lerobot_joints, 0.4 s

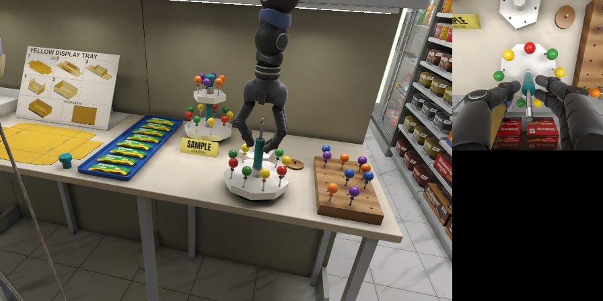R joints -29 124 -44 126 -11 -6 -128, 306 -675 117, 0 0 -100, -46 -89 0, 26, tips 0 -25 176, 15 24 178, -15 24 178. Torso joints 882. Base. Camera -384 -432 464, 87 -19 -46, -19 -98 5
{"j1.pos": -28.5, "j2.pos": 123.7, "j3.pos": -43.9, "j4.pos": 125.6, "j5.pos": -11.2, "j6.pos": -6.2, "j7.pos": -127.5, "grip.pos": 17, "thumb_x.pos": 0.0, "thumb_y.pos": -25.0, "thumb_z.pos": 176.2, "index_x.pos": 15.2, "index_y.pos": 23.8, "index_z.pos": 178.2, "middle_x.pos": -15.2, "middle_y.pos": 23.8, "middle_z.pos": 177.7, "t1.pos": 881.9, "forward.pos": 0.0, "left.pos": 0.0, "turn_left.pos": 0.0}

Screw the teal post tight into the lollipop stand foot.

{"j1.pos": -31.3, "j2.pos": 125.4, "j3.pos": -43.9, "j4.pos": 125.6, "j5.pos": -7.7, "j6.pos": -5.9, "j7.pos": -152.6, "grip.pos": 17, "thumb_x.pos": 0.0, "thumb_y.pos": -24.7, "thumb_z.pos": 176.2, "index_x.pos": 15.2, "index_y.pos": 23.9, "index_z.pos": 178.1, "middle_x.pos": -15.2, "middle_y.pos": 23.1, "middle_z.pos": 177.6, "t1.pos": 882.2, "forward.pos": 0.1, "left.pos": 0.0, "turn_left.pos": 0.0}
